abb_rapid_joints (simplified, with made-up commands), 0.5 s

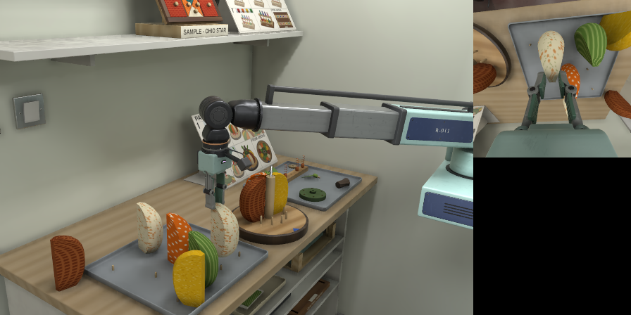R joints -50 96 168 167 0 -96 -127, 559 605 188, -1 0 -100, 5 100 0, 24. Torso joints 666. Base. Camera -81 1462 661, 53 -79 -32, -82 -56 2
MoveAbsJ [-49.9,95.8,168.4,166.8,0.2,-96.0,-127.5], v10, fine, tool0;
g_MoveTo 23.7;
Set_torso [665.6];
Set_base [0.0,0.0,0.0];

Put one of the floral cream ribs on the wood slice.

MoveAbsJ [-44.2,97.8,155.4,153.9,0.4,-97.7,-85.9], v150, fine, tool0;
g_MoveTo 0.3;
Set_base [-0.2,0.0,0.0];
